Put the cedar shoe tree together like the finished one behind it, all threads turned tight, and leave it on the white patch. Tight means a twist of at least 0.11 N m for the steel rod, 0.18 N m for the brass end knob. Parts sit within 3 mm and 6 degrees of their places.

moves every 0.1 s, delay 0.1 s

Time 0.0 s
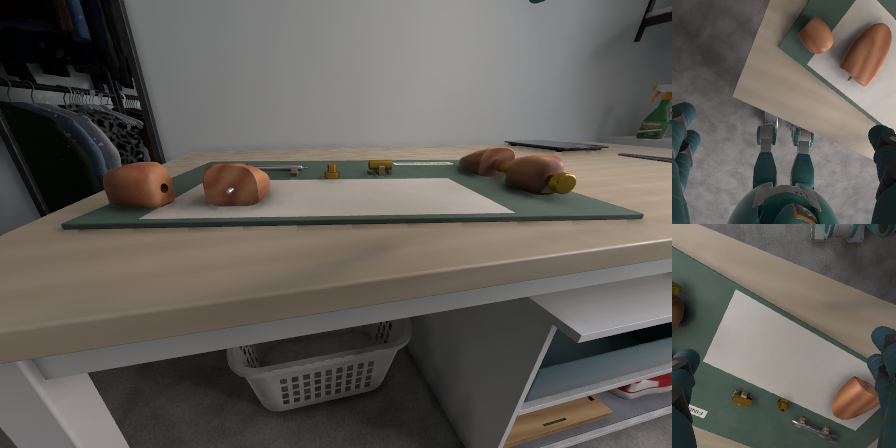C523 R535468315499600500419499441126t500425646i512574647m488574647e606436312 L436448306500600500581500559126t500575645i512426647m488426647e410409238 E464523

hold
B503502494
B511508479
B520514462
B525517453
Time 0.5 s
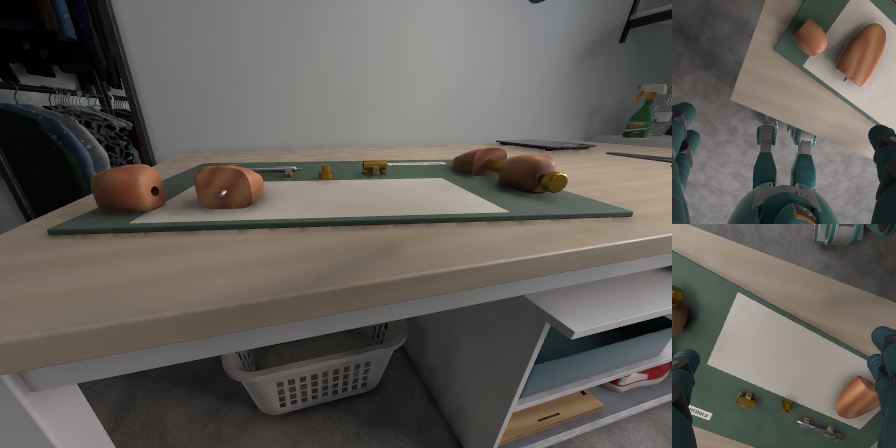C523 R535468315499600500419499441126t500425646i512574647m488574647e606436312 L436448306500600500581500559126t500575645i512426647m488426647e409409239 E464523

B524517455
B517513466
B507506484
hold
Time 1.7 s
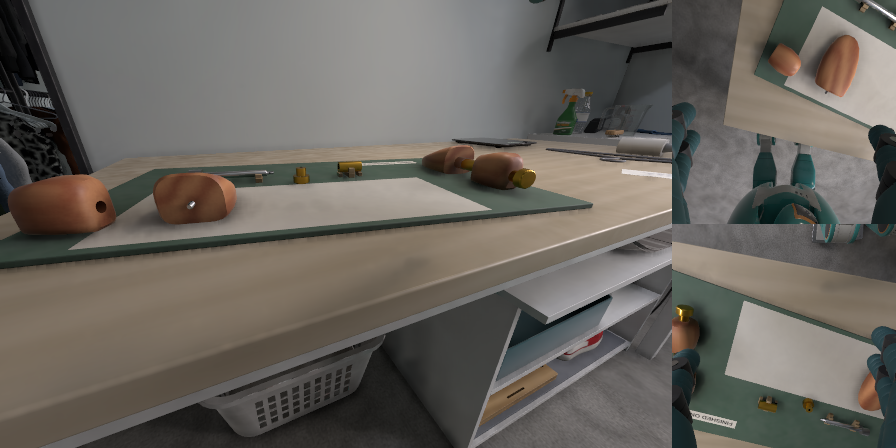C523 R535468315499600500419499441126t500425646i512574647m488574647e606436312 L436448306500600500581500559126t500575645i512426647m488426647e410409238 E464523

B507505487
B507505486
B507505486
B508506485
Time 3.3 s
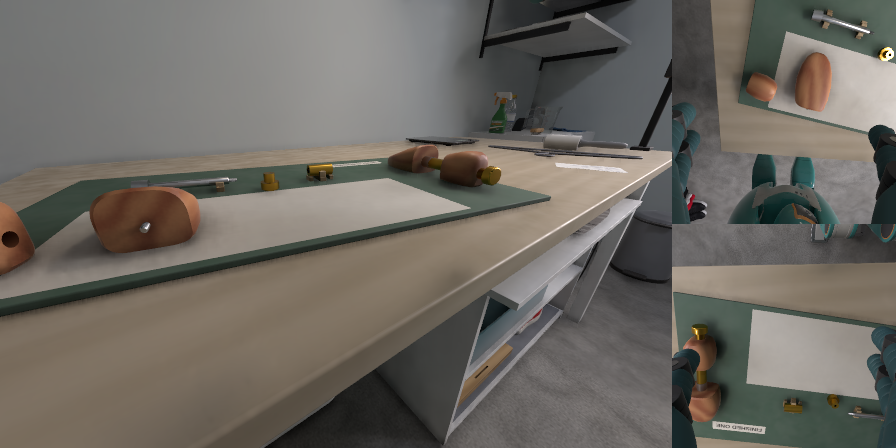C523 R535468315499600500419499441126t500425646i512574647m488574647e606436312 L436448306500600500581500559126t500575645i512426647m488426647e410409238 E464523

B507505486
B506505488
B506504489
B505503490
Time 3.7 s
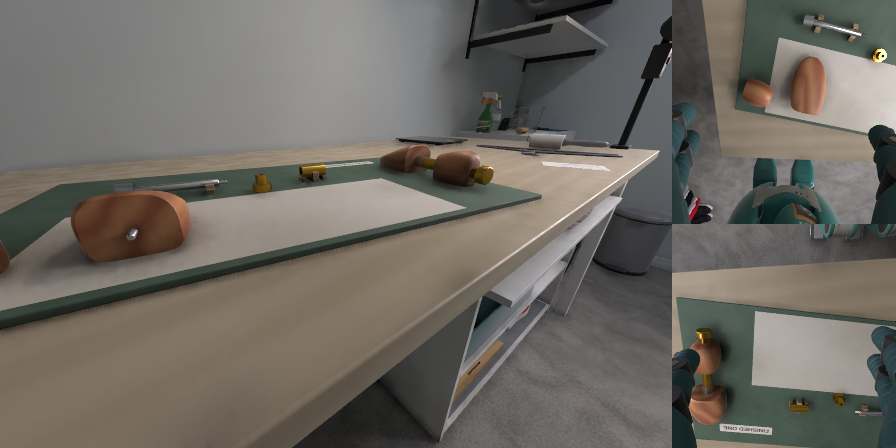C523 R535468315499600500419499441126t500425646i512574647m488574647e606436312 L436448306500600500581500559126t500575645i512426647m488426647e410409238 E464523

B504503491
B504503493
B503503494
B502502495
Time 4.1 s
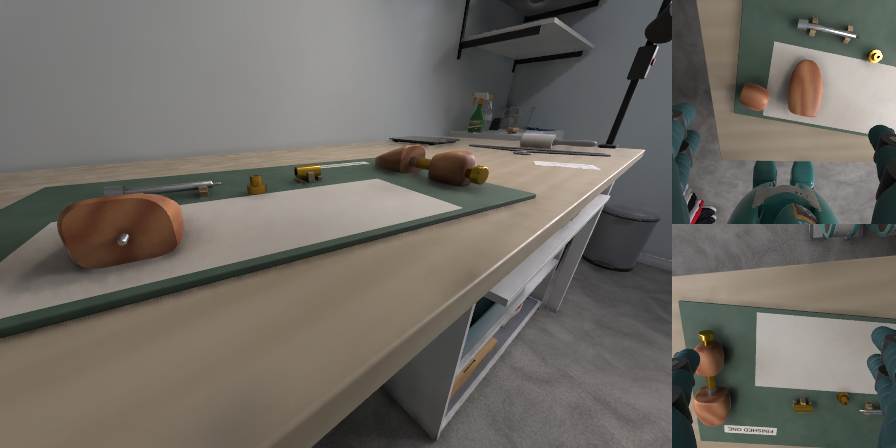C523 R535468315499600500419499441126t500425646i512574647m488574647e606436312 L436448306500600500581500559126t500575645i512426647m488426647e410409238 E464523

B502501497
B501501498
hold
hold
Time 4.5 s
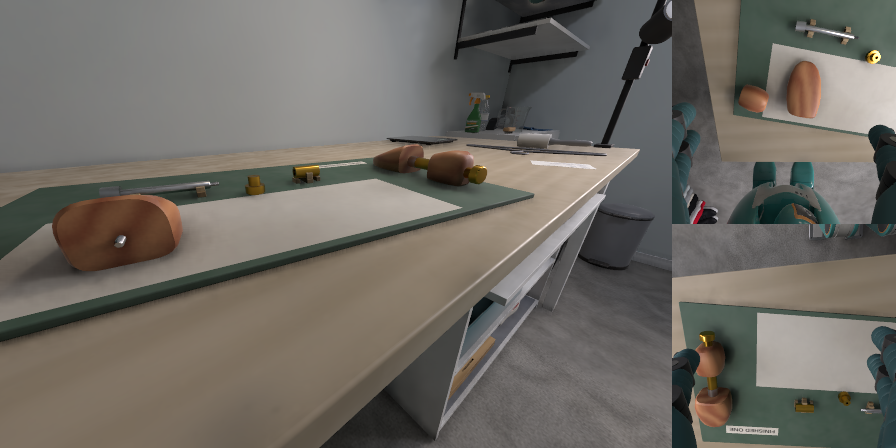C523 R535468315499600500419499441126t500425646i512574647m488574647e606436312 L436448306500600500581500559126t500575645i512426647m488426647e410409238 E464523

hold
hold
hold
hold
hold
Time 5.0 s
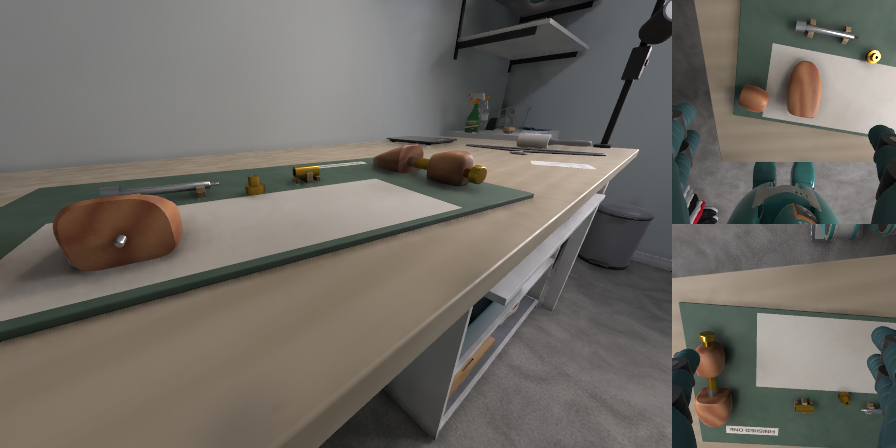C523 R535468315499600500419499441126t500425646i512574647m488574647e606436312 L436448306500600500581500559126t500575645i512426647m488426647e410409238 E464523

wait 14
E501499
E516494
E545484
E578471
E602462
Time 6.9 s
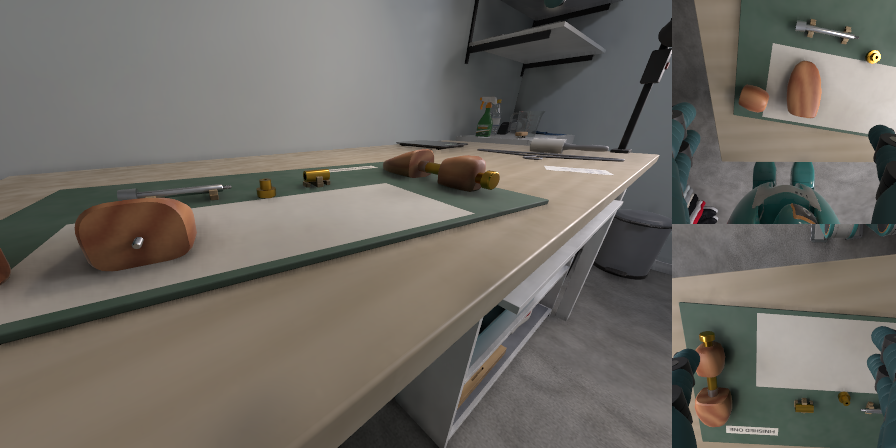C521 R544468311499600500413499450126t500425646i512574647m488574647e614437300 L445449313500600500587500550126t500575645i512426647m488426647e412410248 E470521

E609459
E597464
E567476
hold
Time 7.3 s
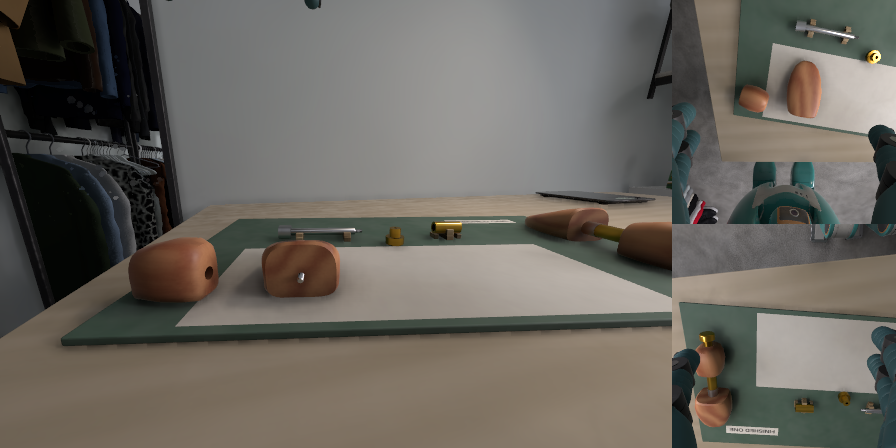C511 R577473284499600500400499492126t500425646i512574647m488574647e636441245 L488453328500600500600500508126t500575645i512426647m488426647e430414284 E495512

hold
hold
hold
hold
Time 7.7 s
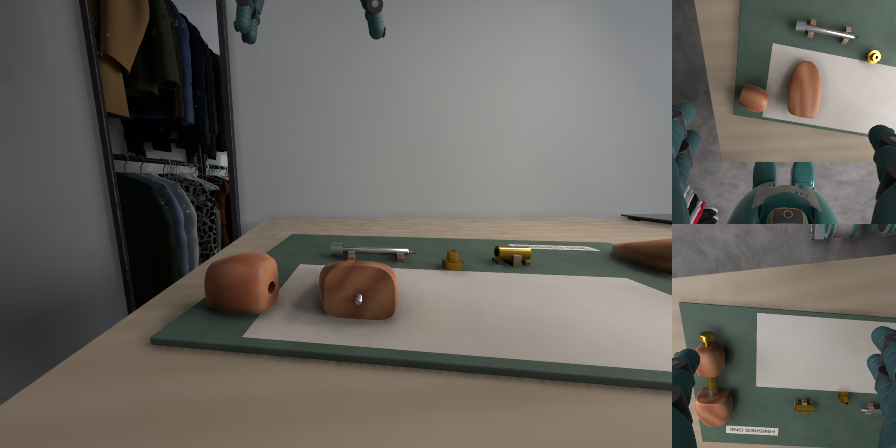C510 R582473278499600500400499500126t500425646i512574647m488574647e637442234 L496454329500600500600500500126t500575645i512426647m488426647e435415289 E500510

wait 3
R500501502501501500500
R499502504502501501500
R498502507503502502500
R498503510504503502500
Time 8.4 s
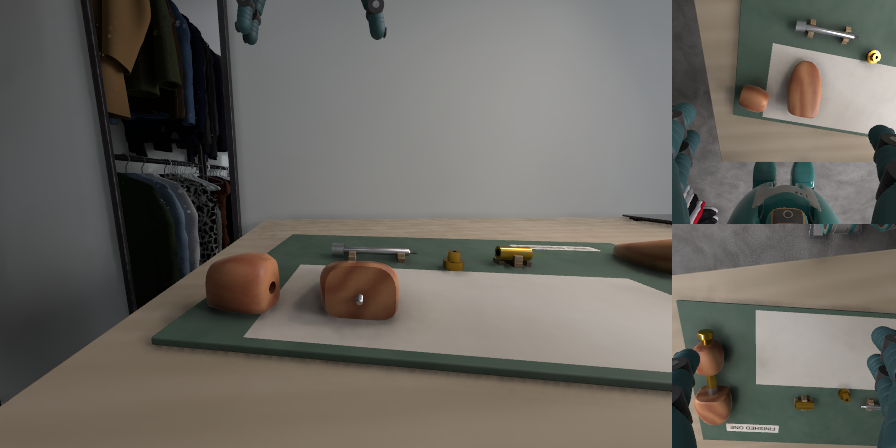C510 R581474280498600503400498502126t500425646i512574647m488574647e637442233 L496454329500600500600500500126t500575645i512426647m488426647e435415289 E500510

R498504512505503502500
R497505515507504503500
R497505518508505503500
R498505520509505504500
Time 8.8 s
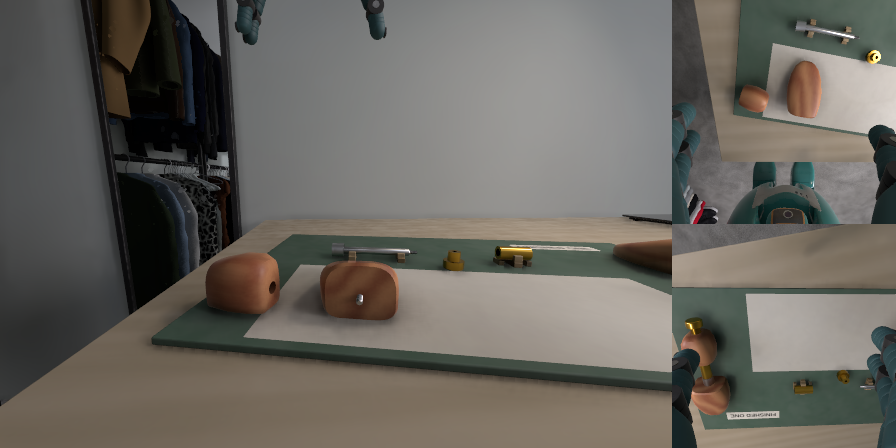C510 R580476286495599513400494508126t500425646i512574647m488574647e638442232 L496454329500600500600500500126t500575645i512426647m488426647e435415289 E500510

R498505523510505505500
R498505526511505505500
R498505528513505505500e502506498
R498504529514505505500e503507497
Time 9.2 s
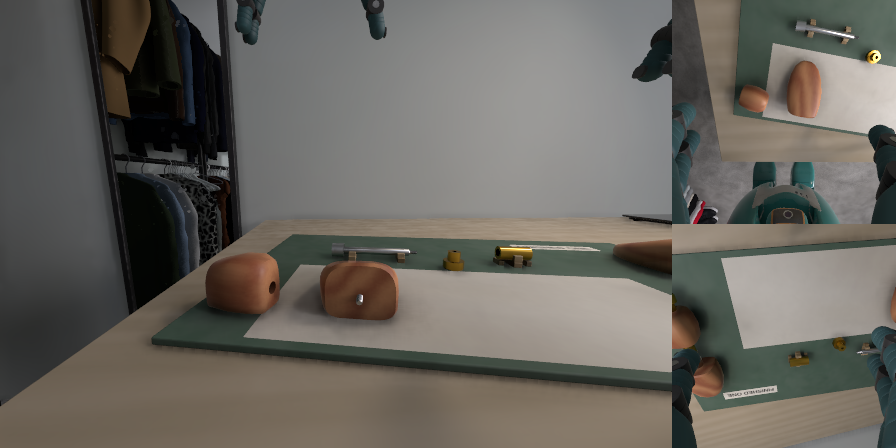C510 R579478298489595529402485514126t500425646i512574647m488574647e638443231 L496454329500600500600500500126t500575645i512426647m488426647e435415289 E500510

R498502530515505506500e503506496
R499501532516504506500e503506495
R499500533517503507500e502507496
R499498533517503507500e504508495
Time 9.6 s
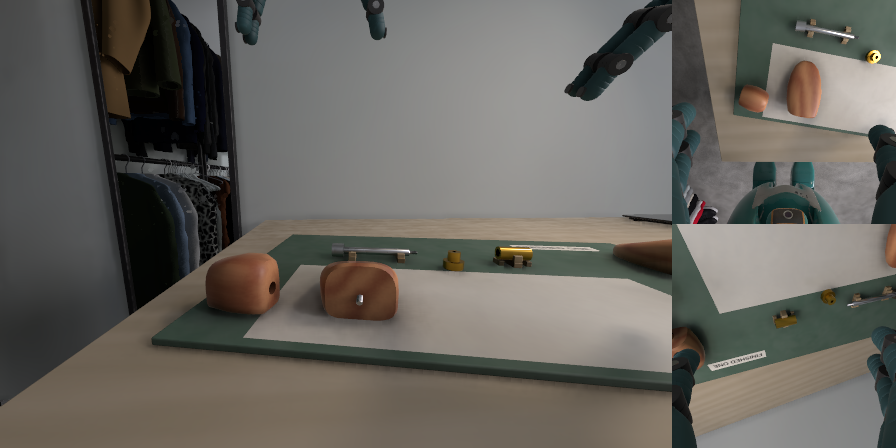C510 R579478312484584551405473515126t500425646i512574647m488574647e639446230 L496454329500600500600500500126t500575645i512426647m488426647e435415289 E500510

R498496532518502508500e503509496
R497495530519500508500
R496493528520498507500
R494492525520497508500e503511496
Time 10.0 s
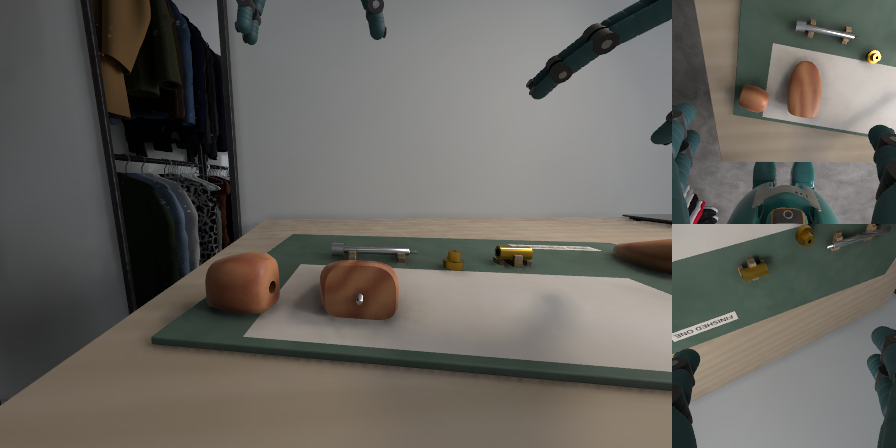C510 R577476326476565572409460505126t500425646i512574647m488574647e640449228 L496454329500600500600500500126t500575645i512426647m488426647e435415289 E500510

R491491521519495508500e504514497
R490490518520493507500e503513497
R492492514519493505500e504515496
R495492509519494503500e504520496
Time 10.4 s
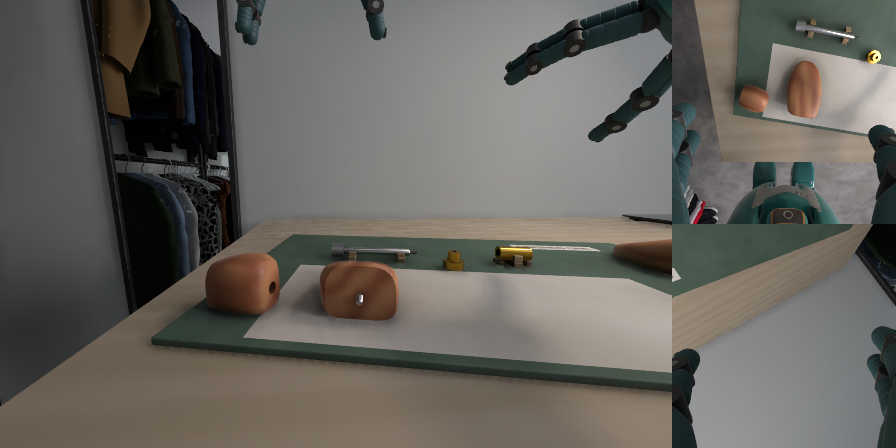C510 R573471335463539584413452484126t500425646i512574647m488574647e642455227 L496454329500600500600500500126t500575645i512426647m488426647e435415289 E500510

R499493506519495499500e504524496
R502496505518496496500e503528498
R501496504518498495500e503529499
R497497504517498494500e501530502 Le500500500
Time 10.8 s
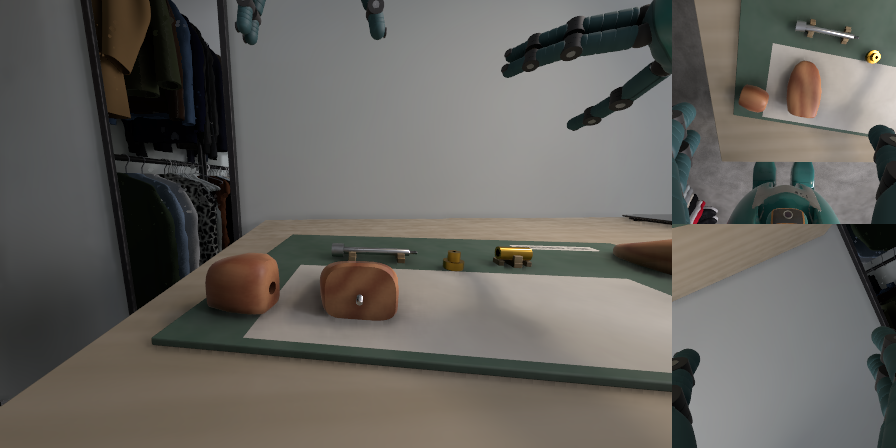C510 R573469337459517590413463467126t500425646i512574647m488574647e643467226 L496454329500600500600500500126t500575645i512426647m488426647e435415289 E500510

R491496503517497494500e500532506
R483492502518495496500e498531511
R475486500518491499500e497527514
R468479498517486501500e494521521
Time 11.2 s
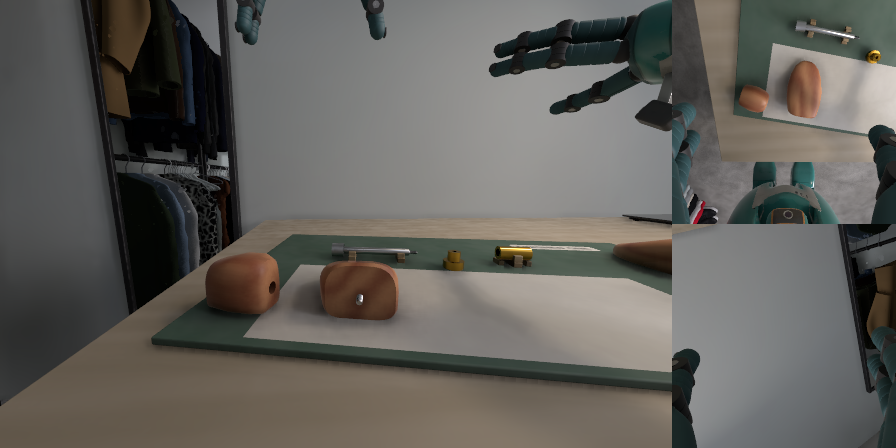C510 R566464338452496587415478452126t500425646i512574647m488574647e643479230 L496454329500600500600500500126t500575645i512426647m488426647e435415289 E500510

R464473496515482504500e494514524
R463471493513479505500e494507525
R463473489510477503500
R463479485508475501500
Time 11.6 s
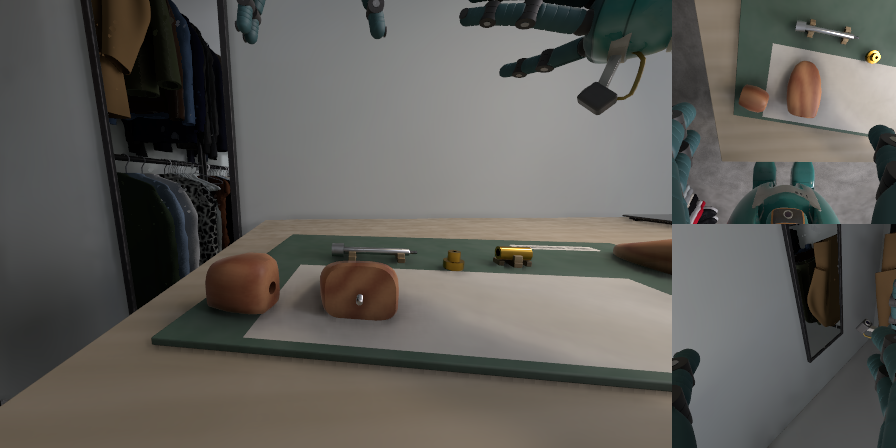C510 R549452334429478566435486425126t500425646i512574647m488574647e640483241 L496454329500600500600500500126t500575645i512426647m488426647e435415289 E500510

R464484483507475498500e492499527
R466490481505476495500e492498526
R469497480504477492500e491494526
R472502480502478490500e491492525
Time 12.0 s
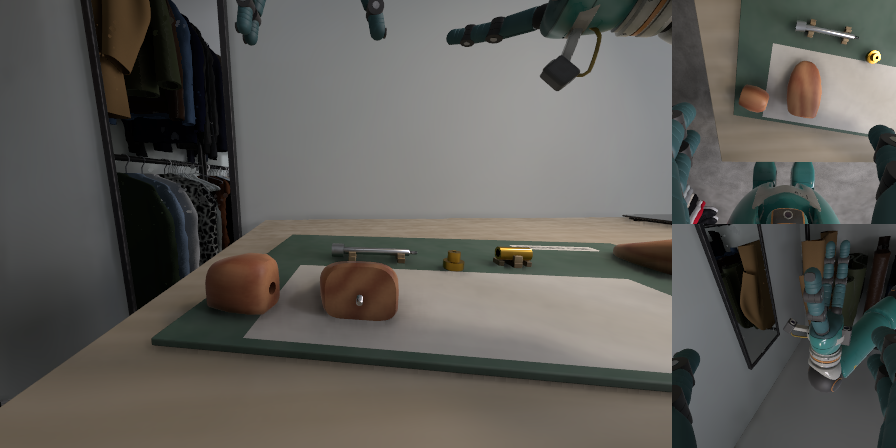C510 R534448325409479535465496406126t500425646i512574647m488574647e637482253 L496454329500600500600500500126t500575645i512426647m488426647e435415289 E500510

R475506481501479487500e490489525
R478511483500481484500e490487523
R482515485500483482500e490486522
R487518487499485481500e490485521
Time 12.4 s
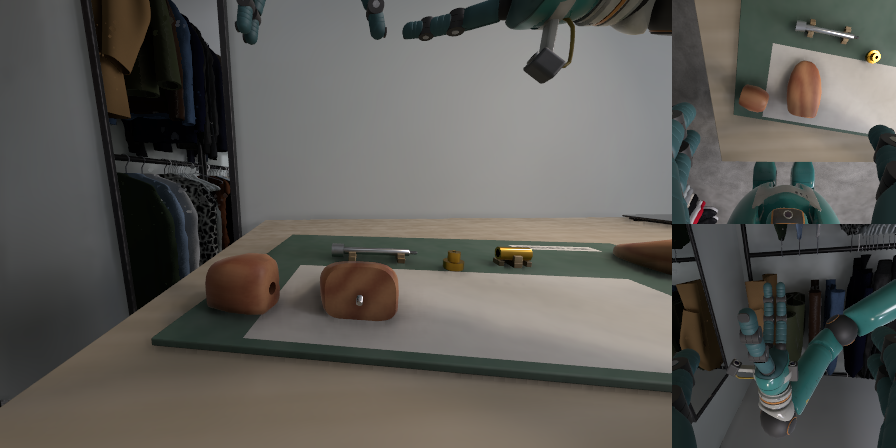C510 R524453317400501507493501400126t500425646i512574647m488574647e632477263 L496454329500600500600500500126t500575645i512426647m488426647e435415289 E500510

R492520490498487480500e490484519
R497519493498490478500e490482517
R500520496497492477500
R504522498497494476500
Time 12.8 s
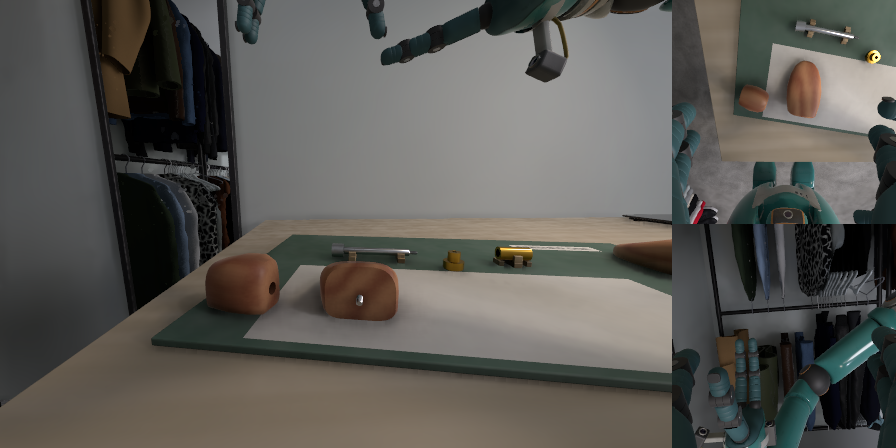C510 R522463314406533491508496400126t500425646i512574647m488574647e628470271 L496454329500600500600500500126t500575645i512426647m488426647e435415289 E500510

R507522499498496476500
R509523500499497476500
R510524501500498475500
R512524502501499475500
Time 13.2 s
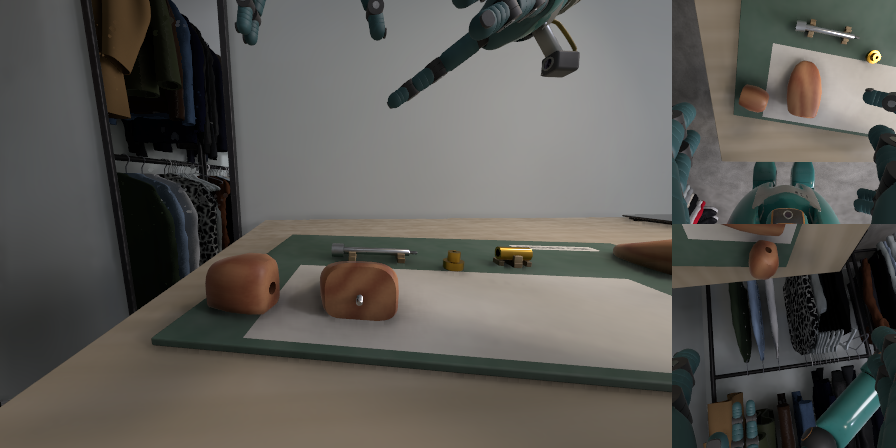C510 R527474314424564485510490401126t500425646i512574647m488574647e624462276 L496454329500600500600500500126t500575645i512426647m488426647e435415289 E500510

R515522503501500475500e490482510
R517519505502500476500e490482510
R518515506502501477500e490483507
R519511506503503479500e492484505
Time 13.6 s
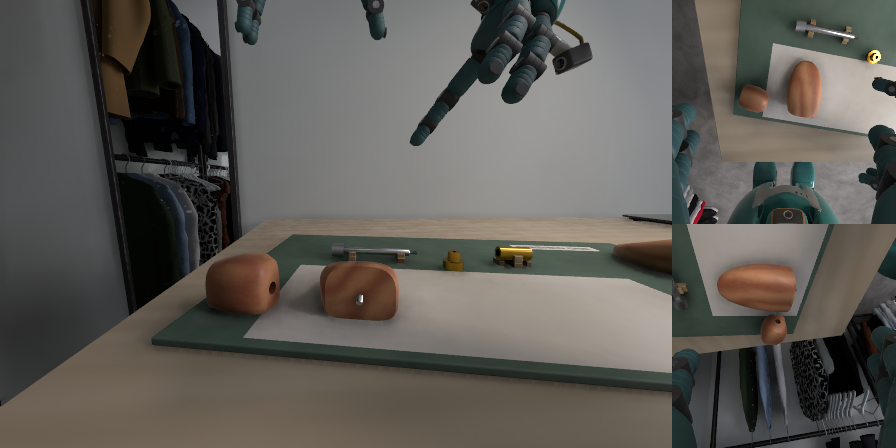C510 R535483316451586487506488401126t500425646i512574647m488574647e619455280 L496454329500600500600500500126t500575645i512426647m488426647e435415289 E500510

R519508507503504480500e492486505
R519505507503504481500e493487504
R518502507503504483500e492486504
R516501506503504485500e494490503
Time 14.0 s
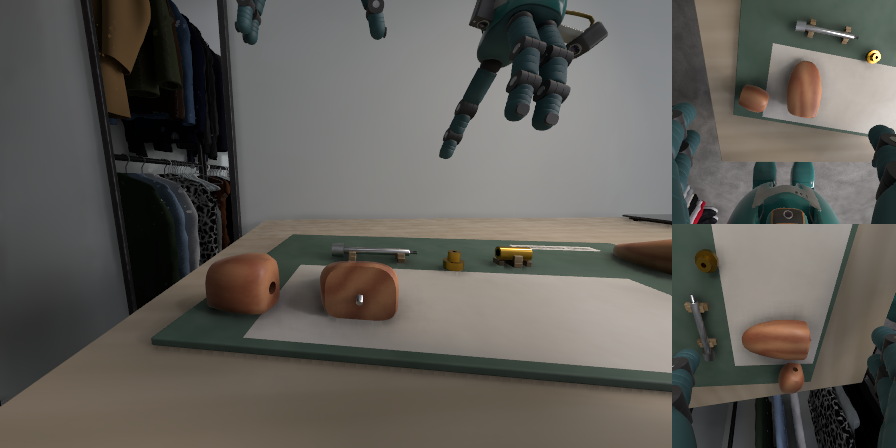C510 R544485319477597493496492400126t500425646i512574647m488574647e616449282 L496454329500600500600500500126t500575645i512426647m488426647e435415289 E500510

R515499506503503487500e494489502
R513499505503503489500
R512498504503503491500
R509498503502503492500
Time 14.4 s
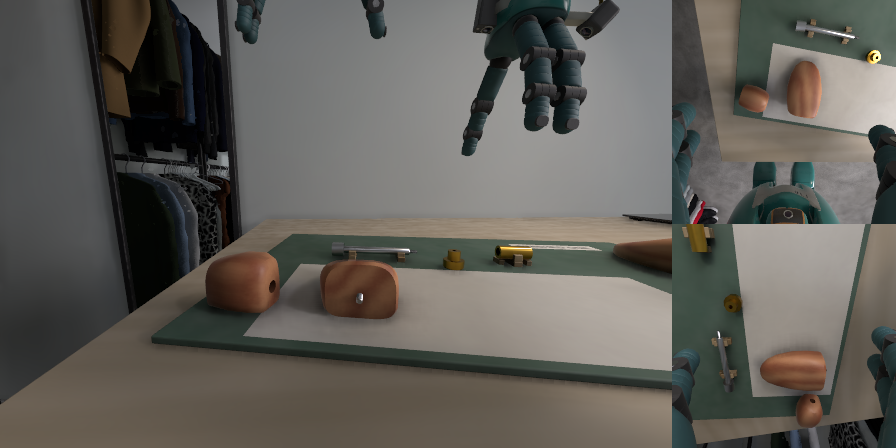C510 R551484321493600498490498400126t500425646i512574647m488574647e614445282 L496453329500600500600500500126t500575645i512426647m488426647e435415289 E500510

R507498503502502494500
R505498502501501496500
R503499501500501498500
R501500501500501499500
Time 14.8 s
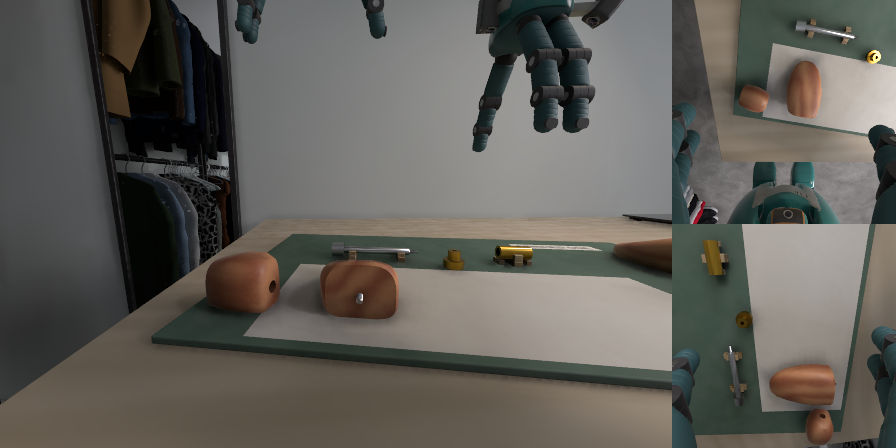C510 R553483322500600500488500401126t500425646i512574647m488574647e613444283 L496453329500600500600500500126t500575645i512426647m488426647e435415289 E500510

hold
hold
hold
R497502503t500508500i500492500m500492500 L496504500499500500500t500495500i500505500m500505500
R493504508t500512500i500488500m500488500 L490509500498501500500
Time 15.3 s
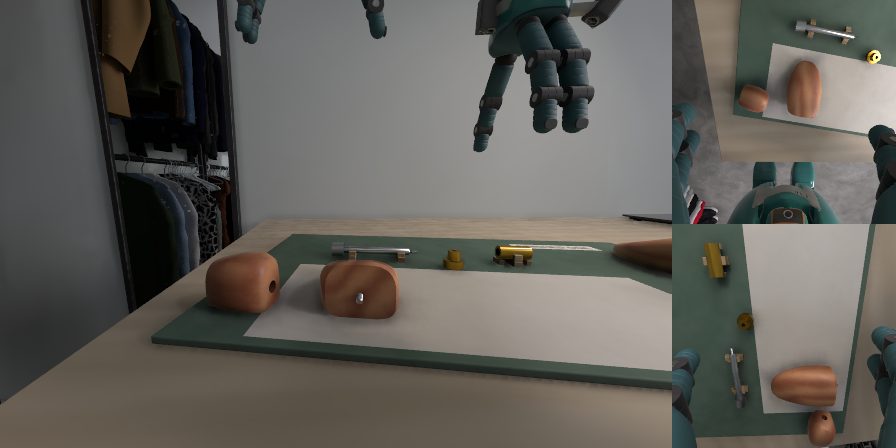C510 R553483323500600500487500401126t500426646i512572647m488572647e613444283 L496454329500600500600500500126t500574646i512427647m488427647e435415289 E500510

R488507514t500511500i500489500m500489500 L484515500496502500500t500495500i500505500m500505500
R484510519t500509499i500490499m500490499 L479519501495502501500t500499500i500501500m500501500
R482512521t500507500i500489500m500489500 L476522501495502501500t500492503i500507502m500507502
R482513521t500506500i500489500m500489500 L475522500495502500500t500498500i500501500m500501500
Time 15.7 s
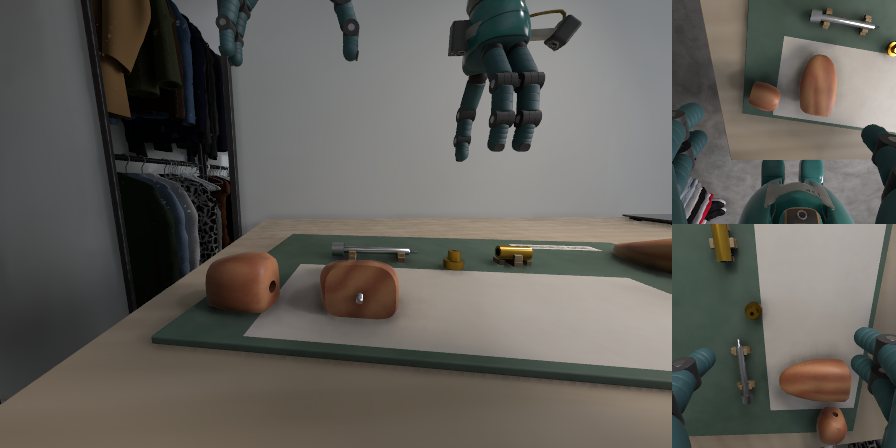C510 R547487330500600500487500401100t500440646i512557647m488557647e606446289 L487462329499600493600501497120t500569646i512432647m488432647e427420291 E500510

R481514520t500506500i500488500m500488500e481502513 L475522500495502500500t500493502i500506502m500506502
R481515520t500507500i500489500m500489500e480503513 L476523500494503501500t500485502i500512502m500512502
R482515519t500507500i500489500m500489500 L476523500494503501500t500499500i500501500m500501500
R482518519t500508500i500488500m500488500 L476524500495502500500t500494500i500505500m500505500
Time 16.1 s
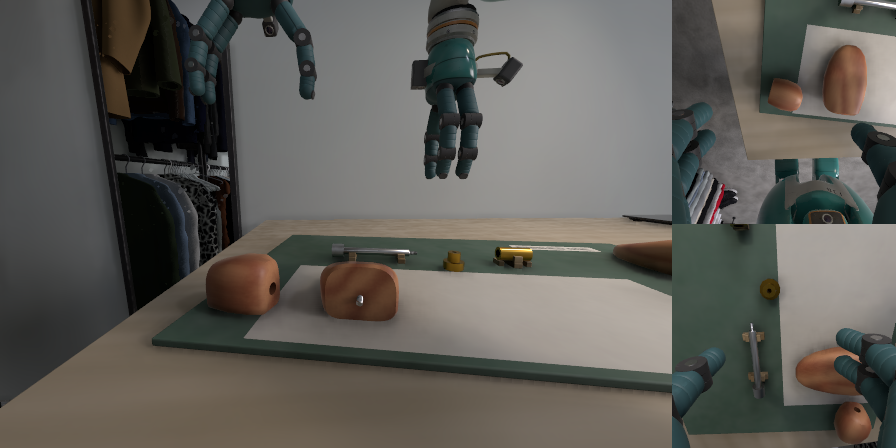C510 R539494339500600500487500401080t500448646i512544647m488544647e597449295 L476472329498599485600501493099t500557649i512441649m488441649e419425292 E500510

R482518518t500508500i500488500m500488500 L475522500495502500500t500511497i500492498m500492498
R482518516t500509500i500488500m500488500 L475522500494502500500
R482519515t500509500i500488500m500488500 L476522501494502500500i500493498m500493498e487510499
R483521514t500509500i500488500m500488500 L478521501495502500500
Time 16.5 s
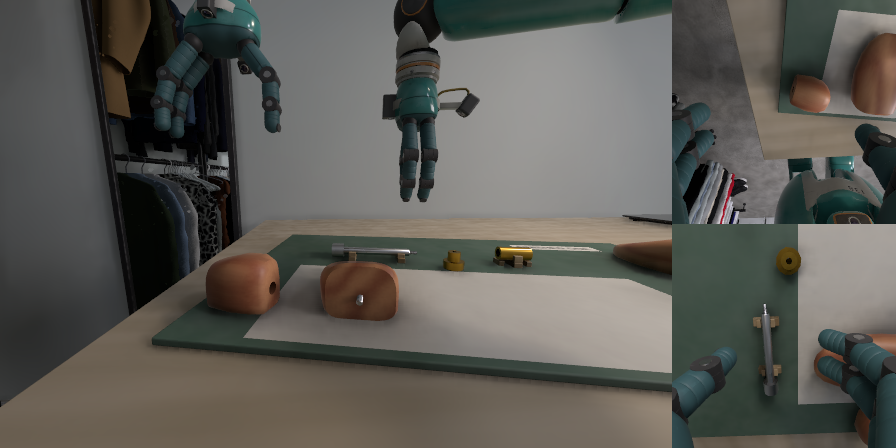C510 R531502346501600500488500401056t500457646i512531647m488531647e588453300 L466482329498597477600500490116t500567646i512434647m488434647e412431291 E500510

R484523511t500511500i500494500m500494500 L483516500496502500500
R486522508t500512500i500494500m500494500 L488511500
R490518505t500512500 L494505500
R494513502t500504499i500496499m500496499
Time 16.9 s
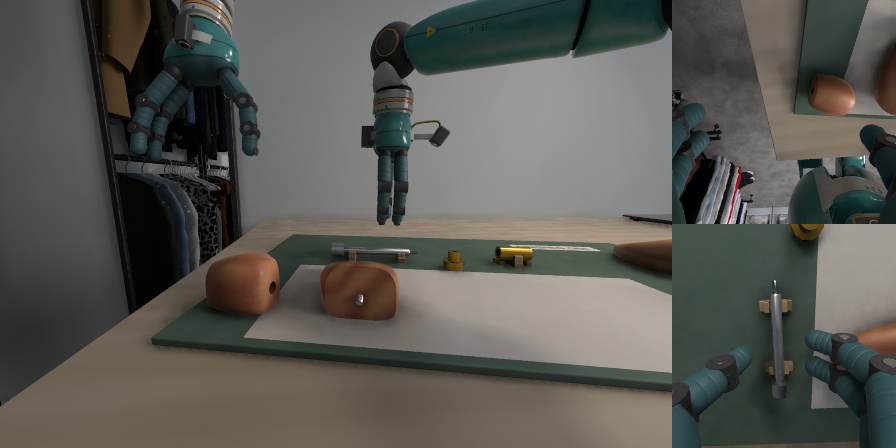C510 R525511350501600500488500401035t500470646i512523647m488523647e582458303 L460487329497596473599500488118t500568646i512433647m488433647e408434291 E500510

R497507500t500516495i500487496m500487496
R499502500t500503500i500499500m500499500
Rt500512497i500493498m500493498
Rt500498502i500506502m500506502 L500500500499500500500
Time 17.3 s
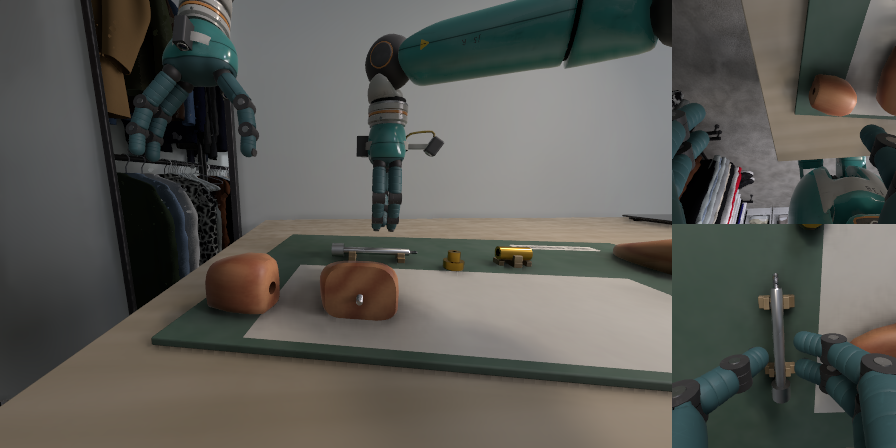C510 R524513350501600500488500401020t500479644i512517645m488517645e581459303 L460487329497596473599500488118t500568645i512433647m488433647e408434291 E500510

hold
hold
R498503501
R495507502
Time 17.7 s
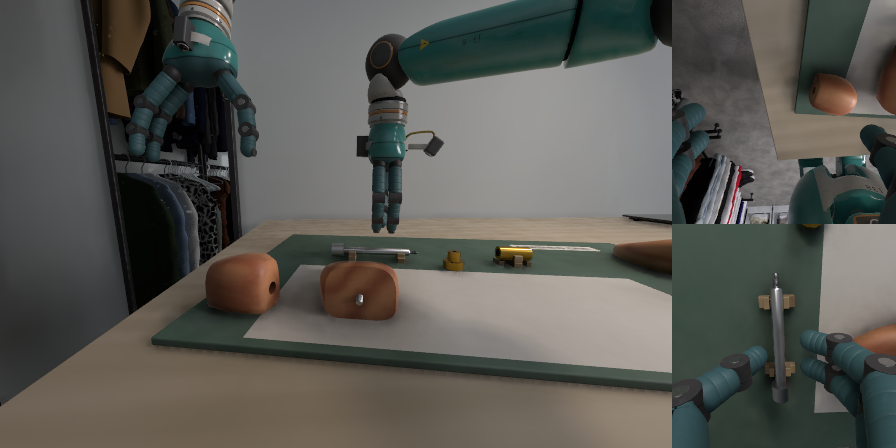C510 R524513351500600500488500401026t500478645i512521647m488521647e581459303 L460487329497596472599500488118t500568645i512433647m488433647e408434291 E500510

R492513504500500501500
R490517504
R491521504
R493521503
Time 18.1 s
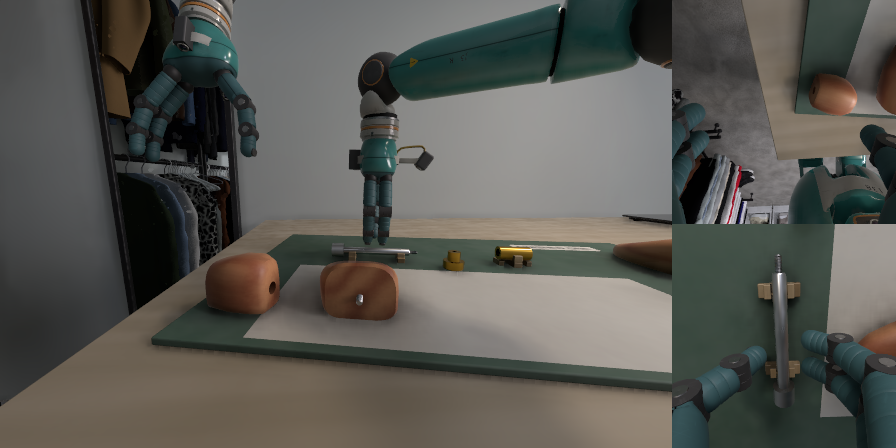C510 R520521352500600500488500401026t500478645i512521647m488521647e577463304 L460487329497596472599500488118t500568645i512433647m488433647e409434291 E500510

R496517501
R498511501
R499506500
hold
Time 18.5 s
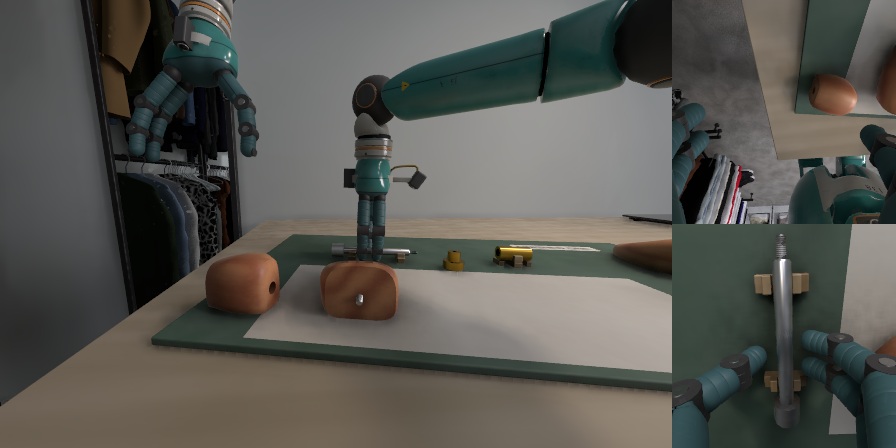C510 R519526353500600500488500401026t500478645i512521647m488521647e576466305 L460487329497596472599500488118t500568645i512433647m488433647e409434291 E500510

hold
Rt500505500i500495500m500495500
hold
Ri500495500m500495500
Rt500505500i500494500m500494500
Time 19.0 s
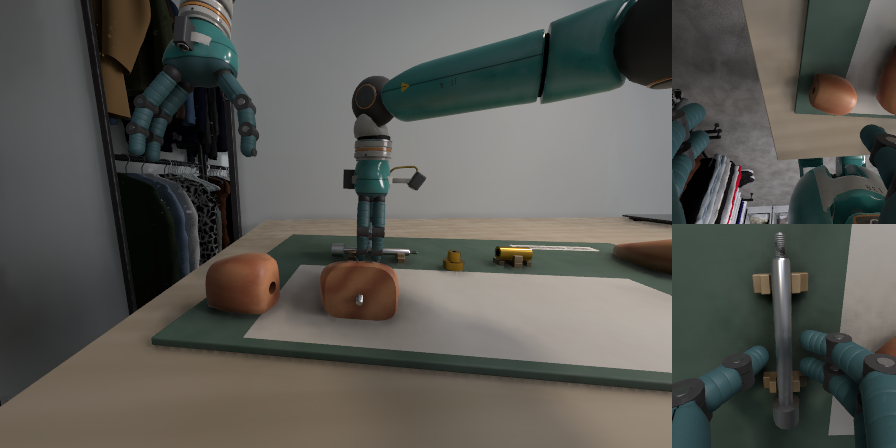C510 R519526353500600500488500401019t500482645i512518647m488517647e576466305 L460487329497596472599500488118t500568645i512433647m488433647e409434291 E500510

Rt500505500i500494500m500495500
Rt500505500m500494500
Rt500505500i500493499m500494500
Rt500499500i500493499m500494500
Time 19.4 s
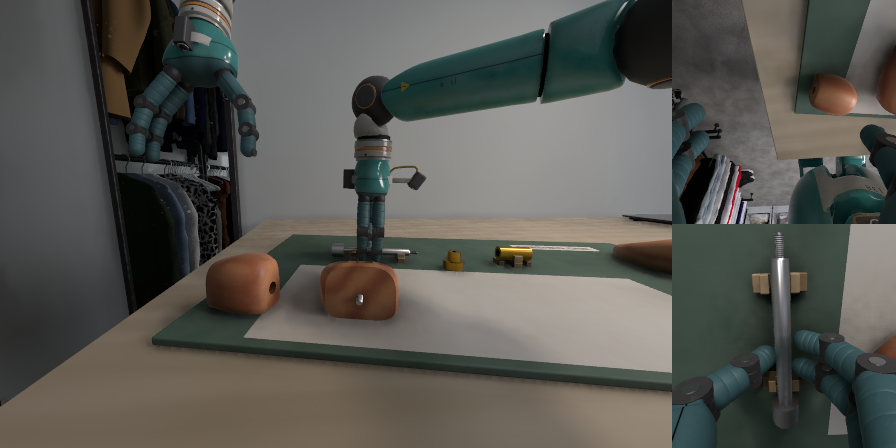C510 R519526353500600500488500401010t500486646i512515647m488512647e576466305 L460487329497596472599500488118t500568645i512433647m488433647e409434291 E500510

Rt500499500m500499500
Rt500505498i500497499m500495498
Rt500513495i500495497m500492496
Rt500518492i500491495m500488494
